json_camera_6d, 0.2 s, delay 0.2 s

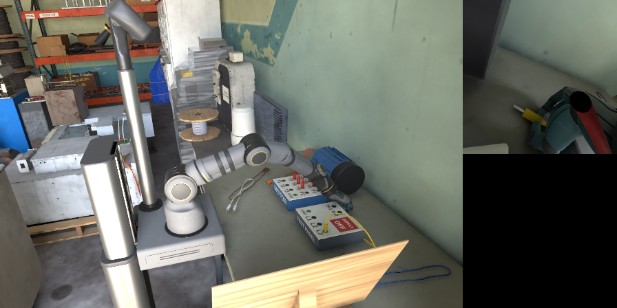R 444 233 1298, 12 83 55, 91 12 -39, 2, tips 15 28 90, 15 47 91, 6 38 52. Base. Camera 764, -6 -91 -41
{"arm": {"position": [0.444, 0.233, 1.298], "rotation": [0.387, -0.548, 0.742, 0.914, 0.120, -0.388], "gripper": 0.002, "thumb": [0.015, 0.028, 0.090], "index": [0.015, 0.047, 0.091], "middle": [0.006, 0.038, 0.052]}, "base": [0.000, 0.000, 0.000]}

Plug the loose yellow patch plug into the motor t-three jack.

{"arm": {"position": [0.443, 0.228, 1.296], "rotation": [0.387, -0.547, 0.742, 0.914, 0.121, -0.388], "gripper": 0.000, "thumb": [0.016, 0.039, 0.085], "index": [0.018, 0.036, 0.085], "middle": [0.006, 0.038, 0.052]}, "base": [0.000, 0.000, 0.000]}
